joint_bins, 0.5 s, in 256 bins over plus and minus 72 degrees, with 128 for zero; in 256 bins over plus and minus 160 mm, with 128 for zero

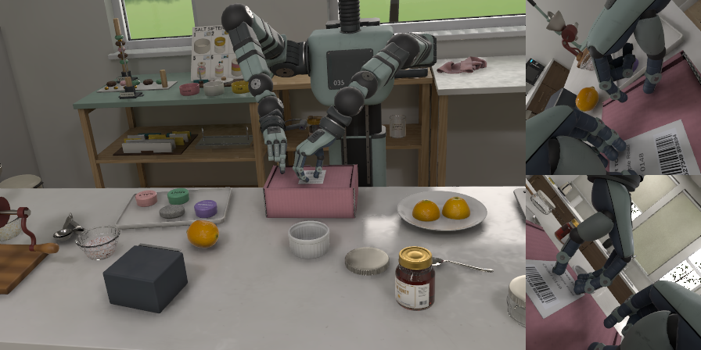R joints 132 20 18 107 -1 34 -31, 626 -148 97, 46 11 -88, 86 19 48, 10, tips 13 25 104, 13 57 105, 5 37 62, -8 34 55. L joints 108 -8 36 40 3 -42 -51, 655 -76 93, 3 -6 -100, -49 87 -6, 20, tips 11 -23 104, 17 -56 106, 4 -55 105, -10 -56 102. Torso joints 739. Base. Camera 1943 113 655, -90 -21 -39, -19 98 -10

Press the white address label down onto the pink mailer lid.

128 128 128 128 128 128 128 56 128 126 128 128 128 128 128 128 128 128 128 128 142 135 130 160 128 145 130 73 129 128 128 128 128 128 128 128 128 128 128 128 128 128 128 128
